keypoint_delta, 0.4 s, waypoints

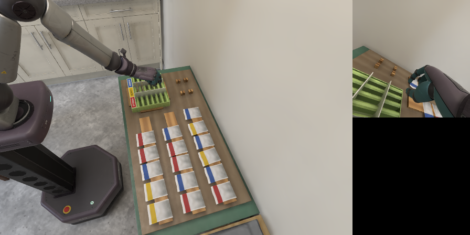R -85 646 646, 30 95 5, 95 -30 10, 2, tips 16 41 124, 21 71 125, 7 45 62, -10 42 56, -21 42 51. Base. Camera 808, 3 82 57, 100 -3 0

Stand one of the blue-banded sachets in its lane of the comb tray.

R567565420588459517573450517t500500500r500500500l500500500 B500500500
